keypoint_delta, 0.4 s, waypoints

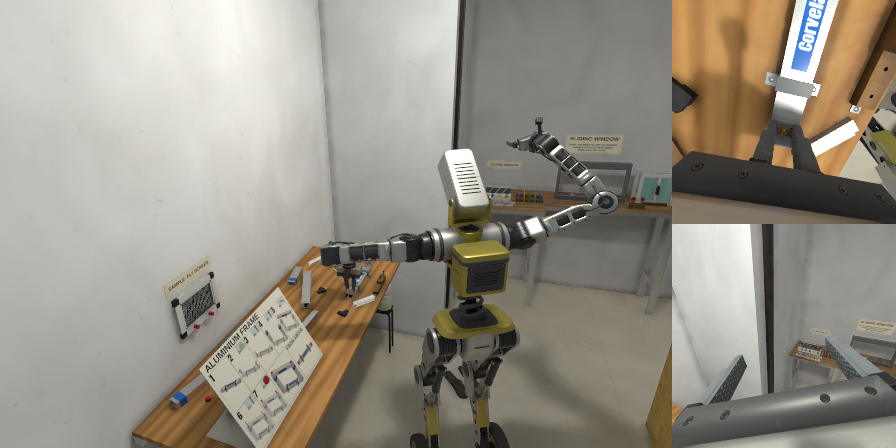R 782 382 1740, -3 7 100, 96 -26 5, 110. L 3 1016 1621, 0 100 -2, 93 -1 -37, 22. Base. Camera 1061, -2 39 92, 100 6 0

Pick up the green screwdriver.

R500500500 L507359496517490577517486576 B500500500
